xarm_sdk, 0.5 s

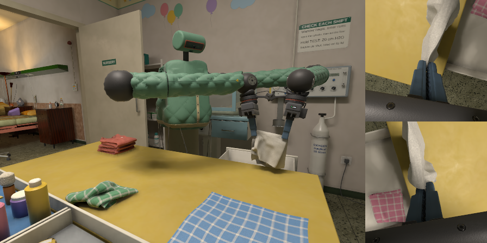R 671 138 971, 25 5 -97, 71 -69 15, 2. L 746 221 972, 0 -23 -97, -75 64 -15, 3. Base. Camera 1330 -298 1143, -97 21 -16, 21 98 -2
right.set_servo_cartesian([671.0, 138.4, 971.3, 171.2, -12.2, 48.0])
right.set_gripper_position(18)
left.set_servo_cartesian([745.7, 220.5, 971.5, -171.2, -10.2, -132.3])
left.set_gripper_position(27)
base.move(0.0, 0.0, 0.0)

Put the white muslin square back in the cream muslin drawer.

right.set_servo_cartesian([637.8, 164.9, 962.3, 165.9, -11.9, 48.0])
right.set_gripper_position(0)
left.set_servo_cartesian([711.8, 246.1, 961.6, -165.6, -10.3, -132.0])
left.set_gripper_position(47)
base.move(0.0, -0.1, 0.0)
